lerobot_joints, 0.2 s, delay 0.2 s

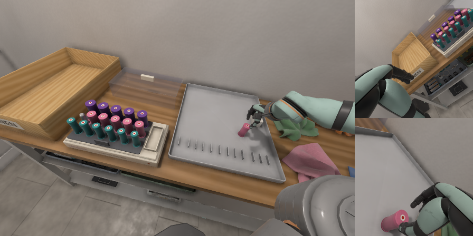R joints 102 132 -115 130 -140 54 -127, 362 -516 893, 0 0 -100, 85 -52 0, 21, tips 12 16 105, 13 63 106, 6 37 62. L joints -24 102 57 99 142 -87 10, 438 431 1094, 0 0 -100, -87 50 0, 81, tips 13 10 103, 18 -89 104, 3 -90 105. Torso joints 182. Base. Head -27 37. Camera 175 -39 1299, 58 -36 -73, -44 -89 9
{"right_j1.pos": 102.4, "right_j2.pos": 132.3, "right_j3.pos": -114.6, "right_j4.pos": 129.7, "right_j5.pos": -140.3, "right_j6.pos": 53.7, "right_j7.pos": -126.7, "right_grip.pos": 26, "right_thumb_x.pos": 12.4, "right_thumb_y.pos": 16.3, "right_thumb_z.pos": 104.6, "right_index_x.pos": 12.8, "right_index_y.pos": 62.5, "right_index_z.pos": 105.5, "right_middle_x.pos": 5.6, "right_middle_y.pos": 37.0, "right_middle_z.pos": 61.8, "left_j1.pos": -23.6, "left_j2.pos": 102.1, "left_j3.pos": 57.0, "left_j4.pos": 98.8, "left_j5.pos": 141.6, "left_j6.pos": -86.9, "left_j7.pos": 10.4, "left_grip.pos": 100, "left_thumb_x.pos": 12.7, "left_thumb_y.pos": 10.4, "left_thumb_z.pos": 103.3, "left_index_x.pos": 17.8, "left_index_y.pos": -89.0, "left_index_z.pos": 104.3, "left_middle_x.pos": 3.4, "left_middle_y.pos": -89.5, "left_middle_z.pos": 105.2, "t1.pos": 182.0, "forward.pos": 0.0, "left.pos": 0.0, "turn_left.pos": 0.0, "pan.pos": -27.0, "tilt.pos": 36.8}

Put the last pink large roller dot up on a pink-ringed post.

{"right_j1.pos": 102.0, "right_j2.pos": 131.0, "right_j3.pos": -117.5, "right_j4.pos": 129.1, "right_j5.pos": -143.5, "right_j6.pos": 51.3, "right_j7.pos": -122.6, "right_grip.pos": 33, "right_thumb_x.pos": 12.4, "right_thumb_y.pos": 12.2, "right_thumb_z.pos": 104.6, "right_index_x.pos": 12.8, "right_index_y.pos": 66.5, "right_index_z.pos": 105.5, "right_middle_x.pos": 5.6, "right_middle_y.pos": 37.0, "right_middle_z.pos": 61.2, "left_j1.pos": -23.6, "left_j2.pos": 102.2, "left_j3.pos": 57.0, "left_j4.pos": 98.8, "left_j5.pos": 141.6, "left_j6.pos": -86.9, "left_j7.pos": 10.4, "left_grip.pos": 100, "left_thumb_x.pos": 12.7, "left_thumb_y.pos": 10.3, "left_thumb_z.pos": 103.3, "left_index_x.pos": 17.8, "left_index_y.pos": -89.0, "left_index_z.pos": 104.3, "left_middle_x.pos": 3.4, "left_middle_y.pos": -89.5, "left_middle_z.pos": 105.3, "t1.pos": 182.0, "forward.pos": 0.0, "left.pos": -0.2, "turn_left.pos": 0.0, "pan.pos": -27.0, "tilt.pos": 36.8}
